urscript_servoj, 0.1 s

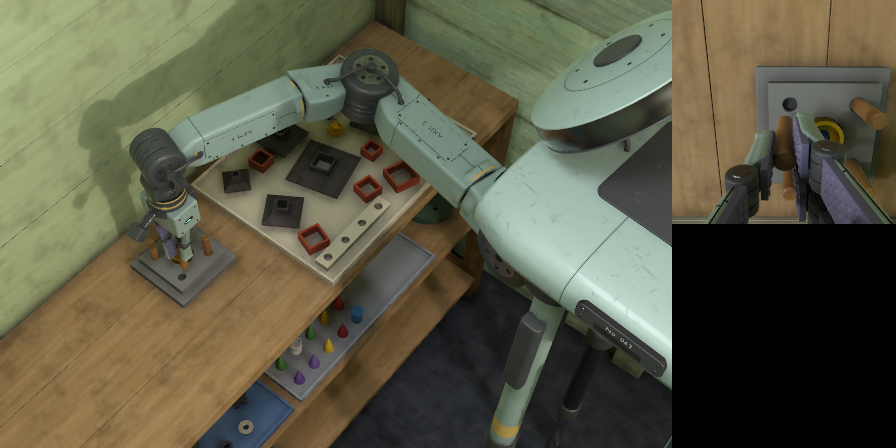R joints 8 100 -89 86 -80 92 -18, 689 328 866, 0 0 -100, 100 10 0, 12. Torso joints 613. Base. Camera -179 793 2247, 42 -41 -81, -70 -71 -1
servoj([0.1443, 1.7407, -1.5450, 1.5019, -1.3994, 1.6122, -0.3069])
rq_move(230)
set_torso([0.613])
set_base([0.000, 0.000, 0.0000])

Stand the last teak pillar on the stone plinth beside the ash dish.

servoj([0.1240, 1.7209, -1.5657, 1.4828, -1.4242, 1.5862, -0.3100])
rq_move(255)
set_base([0.000, 0.000, -0.0001])
